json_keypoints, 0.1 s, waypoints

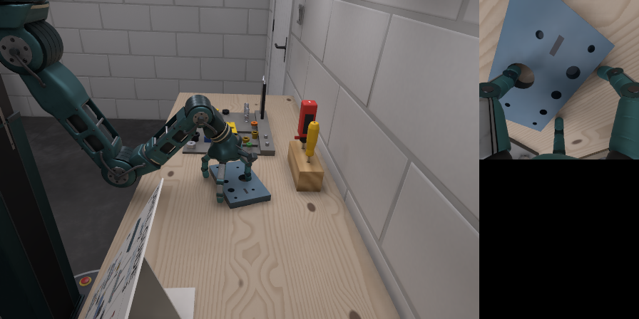R 506 37 17, 0 0 -100, -93 -37 0, 132, tips 0 -76 152, 65 38 150, -62 36 151. Base. Camera 514 -732 547, 4 86 -51, 100 -2 4
{"arm": {"points": [506.5, 37.1, 136.6, 576.5, 65.4, 16.5, 435.9, 8.9, 16.8], "thumb": [0.0, -76.1, 152.4], "index": [65.0, 37.5, 150.2], "middle": [-61.6, 35.5, 150.9]}, "base": [0.0, 0.0, 0.000]}

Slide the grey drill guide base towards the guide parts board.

{"arm": {"points": [504.7, 37.8, 139.6, 570.8, 64.6, 20.0, 440.0, 11.0, 19.2], "thumb": [0.0, -74.6, 152.3], "index": [57.2, 32.9, 152.5], "middle": [-56.0, 31.7, 152.7]}, "base": [-0.1, 0.0, 0.000]}
